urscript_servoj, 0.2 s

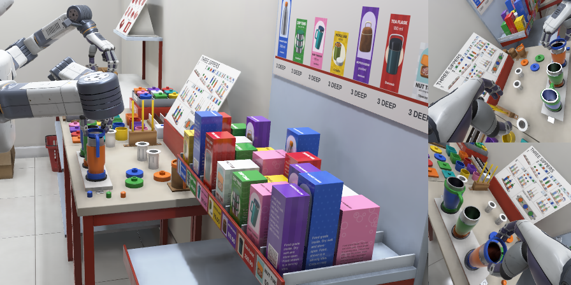R joints 100 36 -87 140 66 -80 77, 374 -27 1027, 0 0 -100, 85 52 0, 54, tips 15 12 124, 24 81 125, 6 81 125, -10 42 56, -22 42 51. L joints 100 79 -65 116 108 -83 1, 434 309 1163, 0 0 -100, -76 65 0, 58, tips 15 -10 125, 24 -83 125, 6 -83 126, -10 -40 66, -21 -39 60. Torso joints 669. Base. Camera 228 -1577 1471, 32 90 -29, 95 -32 5
servoj([1.7435, 0.6294, -1.5145, 2.4491, 1.1517, -1.3893, 1.3372]) # right
rq_move(112) # right
set_thumb([0.015, 0.012, 0.124]) # right
set_index([0.024, 0.081, 0.125]) # right
set_middle([0.006, 0.081, 0.125]) # right
set_ring([-0.010, 0.042, 0.056]) # right
set_little([-0.022, 0.042, 0.051]) # right
servoj([1.7438, 1.3872, -1.1306, 2.0188, 1.8831, -1.4542, 0.0216]) # left
rq_move(101) # left
set_thumb([0.015, -0.010, 0.125]) # left
set_index([0.024, -0.083, 0.125]) # left
set_middle([0.006, -0.083, 0.126]) # left
set_ring([-0.010, -0.040, 0.066]) # left
set_little([-0.021, -0.039, 0.060]) # left
set_torso([0.669])
set_base([0.000, 0.000, 0.0000])

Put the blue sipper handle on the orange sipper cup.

servoj([1.7475, 0.6023, -1.5157, 2.3797, 1.2383, -1.3957, 1.2821]) # right
rq_move(152) # right
set_thumb([0.016, 0.033, 0.121]) # right
set_index([0.023, 0.070, 0.124]) # right
set_middle([0.006, 0.070, 0.123]) # right
set_ring([-0.011, 0.042, 0.056]) # right
servoj([1.7428, 1.3878, -1.1312, 2.0171, 1.8832, -1.4535, 0.0194]) # left
rq_move(102) # left
set_middle([0.006, -0.083, 0.125]) # left
set_ring([-0.010, -0.040, 0.065]) # left
set_little([-0.021, -0.039, 0.059]) # left
